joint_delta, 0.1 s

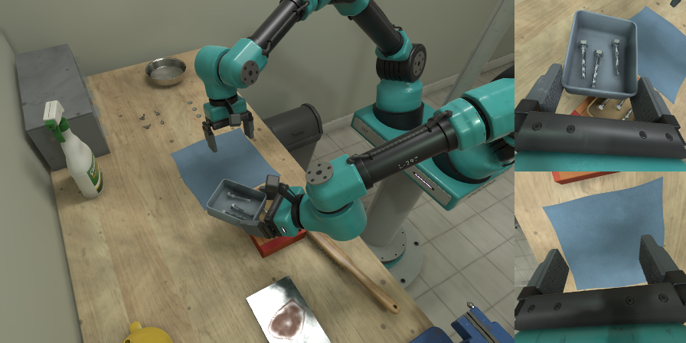R joints -13 45 71 -4 65 -74, 732 -130 136, 1 29 -96, 100 -2 1, 94. L joints -6 44 76 53 34 86, 780 89 128, 50 -71 -49, -82 -58 1, 89. Camera 1002 437 732, -35 -56 -76, -86 51 2

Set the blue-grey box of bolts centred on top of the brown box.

L512509474474593478498
